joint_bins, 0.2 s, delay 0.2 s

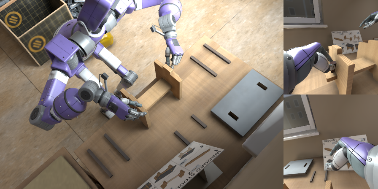R joints 117 70 -47 121 -118 64 -91, 584 -215 290, 49 59 -65, 87 -43 26, 19, tips 15 23 124, 15 71 125, 6 43 74, -10 40 66. L joints 97 64 -49 132 63 -46 63, 514 79 155, 15 -63 -76, -91 20 -35, 0, tips 17 -37 124, 18 -57 125, 7 -45 63, -10 -43 56. Torso joints 245. Base. Camera 965 -508 1332, -36 29 -89, 79 61 -12

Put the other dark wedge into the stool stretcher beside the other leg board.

128 128 128 128 128 128 128 50 128 128 128 128 128 128 128 128 128 128 128 128 133 123 127 123 135 118 129 0 128 128 128 128 128 128 128 128 128 128 128 128 128 128 128 128
